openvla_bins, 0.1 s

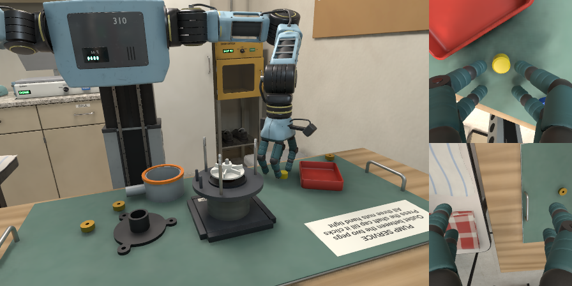R -455 -46 432, 4 94 33, 98 -9 15, 112, tips 19 -66 131, 19 66 131, -19 66 131, -19 -66 131. L 159 62 700, 4 95 32, -68 26 -68, 31, tips 18 24 131, 19 -24 131, -19 -25 132, -19 23 131. Base. Camera 322, -4 -94 -33

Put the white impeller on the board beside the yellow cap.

128 128 128 128 128 128 255 128 128 128 128 128 128 128 128 128 128 128 128 122 117 118 128 128 128 52 128 127 128 128 129 128 128 129 128 128 128 128 128 128 128
